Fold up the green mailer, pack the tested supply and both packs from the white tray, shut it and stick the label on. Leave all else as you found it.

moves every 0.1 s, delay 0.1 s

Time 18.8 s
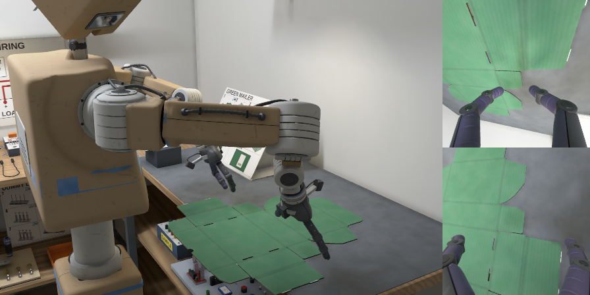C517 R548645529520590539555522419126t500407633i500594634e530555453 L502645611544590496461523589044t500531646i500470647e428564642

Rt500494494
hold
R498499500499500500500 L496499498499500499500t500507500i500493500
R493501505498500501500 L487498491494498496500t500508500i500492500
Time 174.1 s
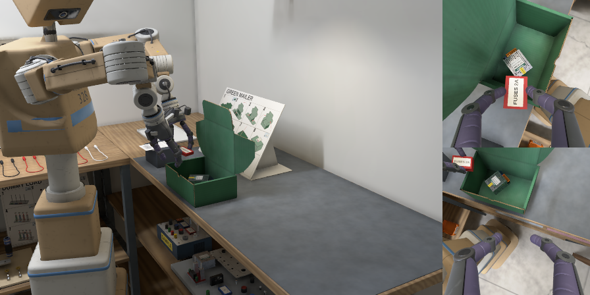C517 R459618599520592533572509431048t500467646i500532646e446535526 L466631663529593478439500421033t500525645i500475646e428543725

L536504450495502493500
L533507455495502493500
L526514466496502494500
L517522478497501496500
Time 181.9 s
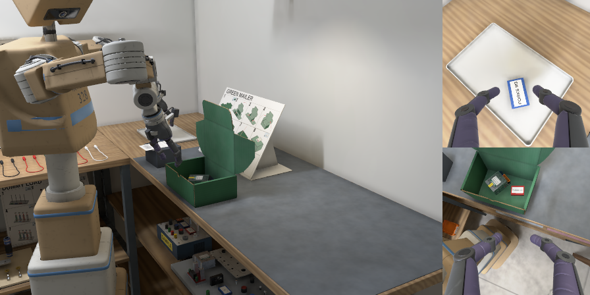C517 R459618600520592533572509431048t500467646i500532646e446535525 L428645807517587547594500465057t500537646i500463647e370553770

hold
hold
hold
L500498497500497499500t500504500i500496500
L500499496500494499500
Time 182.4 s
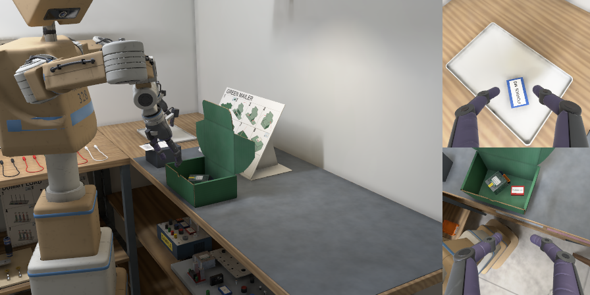C517 R459618600520592533572509431048t500467646i500532646e446535525 L429645807517587547594500465057t500537646i500463647e370553770

L500504496501493500500i500497500
L500510497501493500500
L500519497500496500500
L500524498
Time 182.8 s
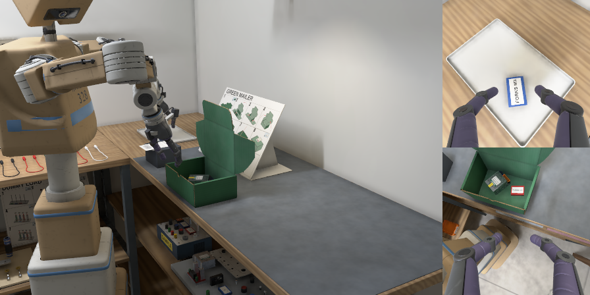C517 R459618600520592533572509431048t500467646i500532646e446535525 L429647806513586548597500474064t500541646i500460647e375554769

L499522499
L499517499
L499510498
L499505498
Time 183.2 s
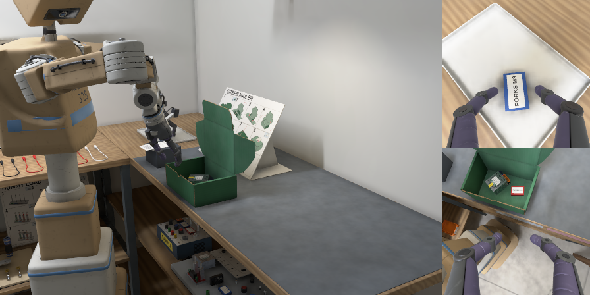C517 R459618600520592533572509431048t500467646i500532646e446535525 L429658806512587548597500475064t500541646i500460647e380559767

L499501499
hold
hold
Lt500488500i500512500
hold
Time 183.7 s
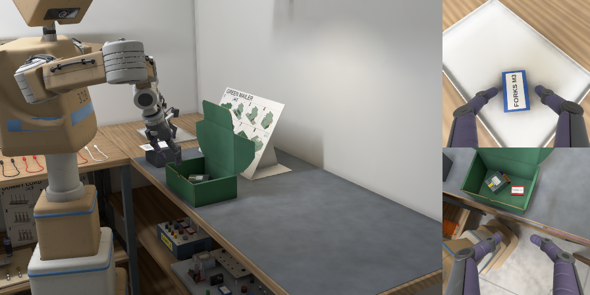C517 R459618599520592533572509431048t500467646i500532646e446535525 L429659806512587548597500475064t500541646i500460646e380559767

Lt500488500i500512500
Li500511500
Lt500494500i500505500
Lt500494498i500508498
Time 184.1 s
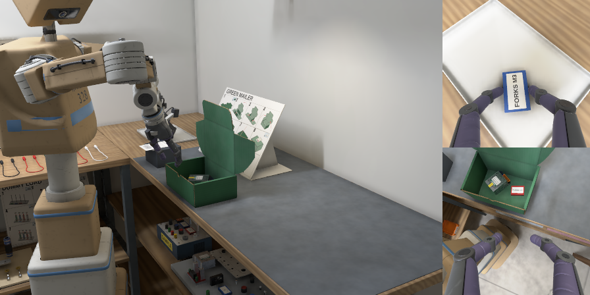C517 R459618600520592533572509431048t500467646i500532646e446535525 L429659806512587548597500475041t500529647i500471647e380559767

Lt500483494i500523492
Lt500473489i500538483
Li500539483
Lt500481493i500530489
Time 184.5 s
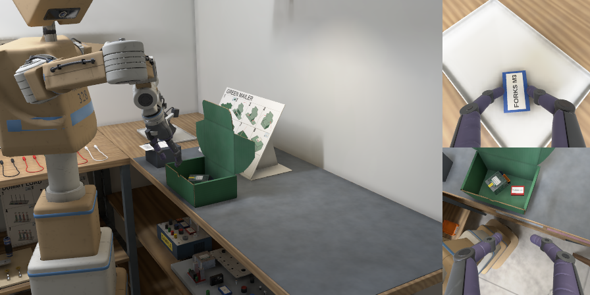C517 R459618600520592533572509431048t500467646i500532646e446535525 L429659806513587548597500475038t500526645i500472646e380559767

Lt500488496i500520494
Lt500488497
hold
Lt500486496i500522493
Lt500487496i500520494
Li500519494
L499496499e505497499
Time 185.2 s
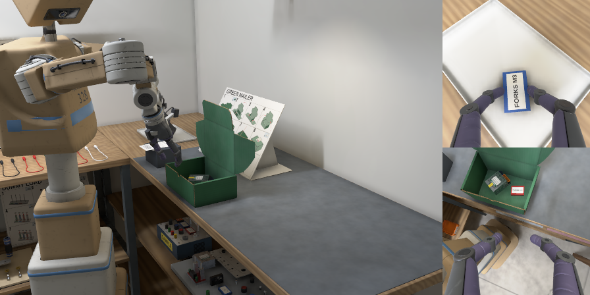C517 R459618600520592533572509431048t500467646i500532646e446535525 L429659806513587548597500475039t500527646i500472646e380559767

L499493499
L499486499
L498478499
L499471497
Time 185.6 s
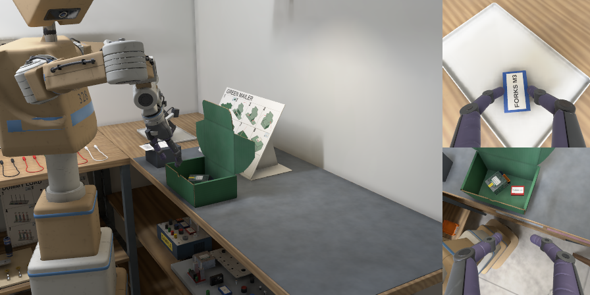C517 R459618600520592533572509431048t500467646i500532646e446535525 L429655806513587548597500475039t500527646i500472646e379557768

L500467495500502500500t500486496i500522494
L501469487500505501500t500483494i500526491
L503474475500510501500t500480493i500530489
L505480461500516500500t500477491i500534486
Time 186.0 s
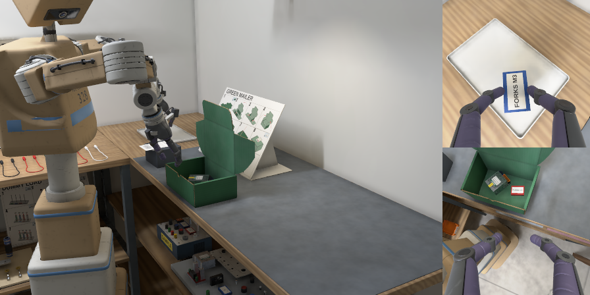C517 R459618600520592533572509431048t500467646i500532646e446535525 L430643802515587547595500470038t500527646i500472646e373553769

L508486449500522500500t500475490i500537484
L509490440500526500500t500472489i500541481
L509492436500527500500
L509492435500527500500
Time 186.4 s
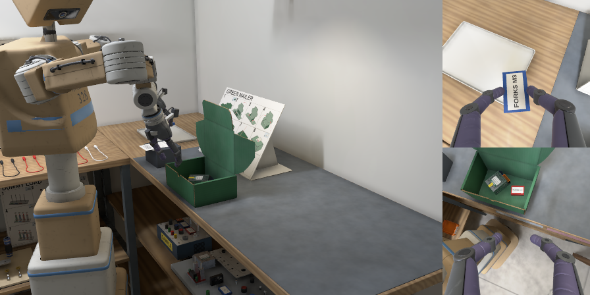C517 R459618600520592533572509431048t500467646i500532646e446535525 L434637779531586540580500440037t500526645i500472646e368552770

L510492435499528501500e515494499
L510492434499527501500e522494495
L510493434499524502500e534495493
L509493434498519503500e546492486
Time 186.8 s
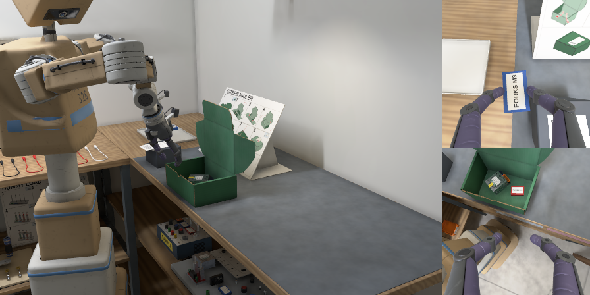C517 R459618600520592533572509431048t500467646i500532646e446535525 L439634751543587526550501414037t500526645i500472646e373550769

L507493434497514505500e558488478
L506494435497510507500t500478492i500534486e565485467
L506494436497507508500
L506493434497505509500t500479493i500532487e560479448
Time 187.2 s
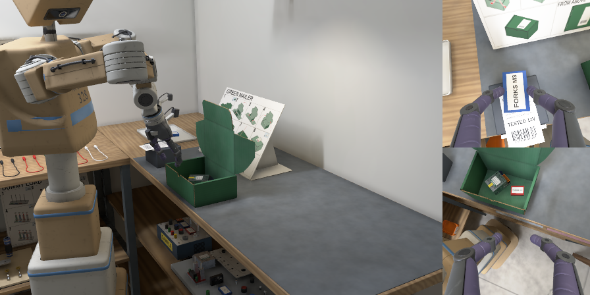C517 R459618599520592533572509431048t500467646i500532646e446535526 L443632724540591514533500405038t500526645i500472646e397545760

L505493435497505509500t500478492i500534486e550478445
L508493438498506507500t500475490i500538483
L513493440498508504500t500476491i500536484
L520493442498510501500t500479493i500532487
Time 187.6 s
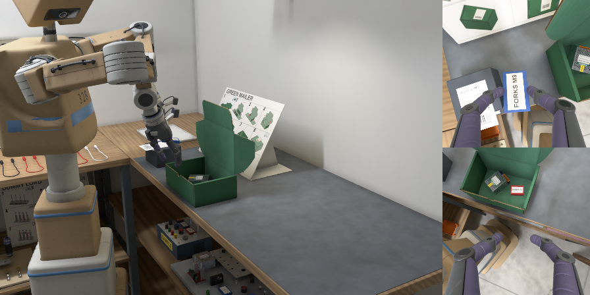C517 R459618599520592533572509431048t500467646i500532646e446535526 L448630696531595508524501403037t500526645i500472646e420537738

L528493447499513496500t500484495i500526491
L534492450499515492500t500487496i500522493
L538491450499517490500t500484495i500526491
L537494454499517489500t500480493i500530488
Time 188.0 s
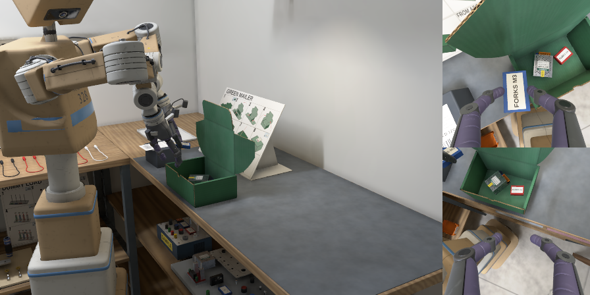C517 R459618599520592533572509431048t500467646i500532646e446535526 L462627672537593501504499400038t500527646i500472646e429537720

L533499462500514490500t500477492i500534486
L527506470500511491500t500475490i500537483
L518516481499508494500t500472489i500541481
L510526491499505496500
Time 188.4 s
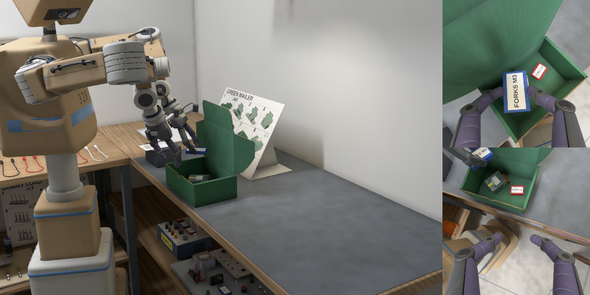C517 R459618599520592533572510431048t500467646i500532646e446535526 L476630655547588492484500401037t500526645i500472646e432543707

L503532499
L500533502
L499531503
L499524502
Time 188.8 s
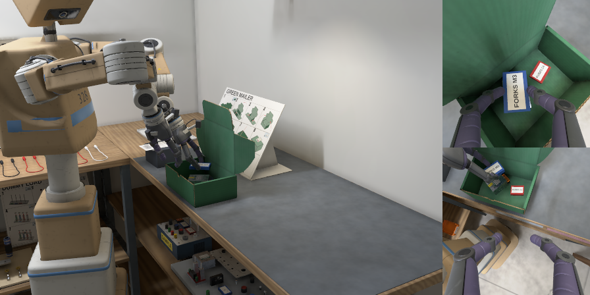C517 R459618599520592533572510431048t500467646i500532646e446535526 L477643654549587491482500402037t500526645i500472646e433551705

L499516502
L498510502t500475490i500537483
L498505501t500481493i500529489
L499502501t500488497i500520494
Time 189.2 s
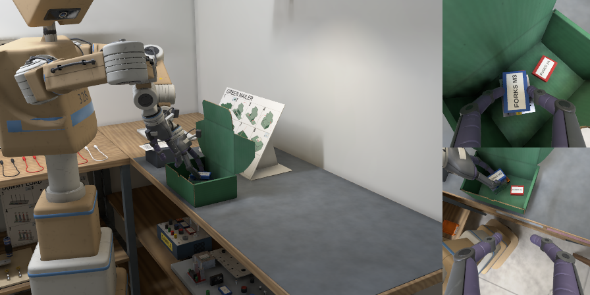C517 R459618599520592533572510431048t500467646i500532646e446535525 L477650654549587491482500402037t500526645i500472646e433557705

Li500519495
hold
hold
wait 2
L498499503
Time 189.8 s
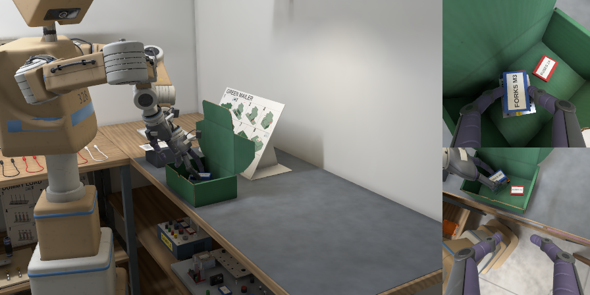C517 R459618599520592533572510431048t500467646i500532646e446535525 L477650654549587491482500402039t500527646i500472646e433558705

hold
L498499502
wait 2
Lt500491498i500513497
Lt500498500i500503500
Lt500502500i500498500
Lt500503500i500496500
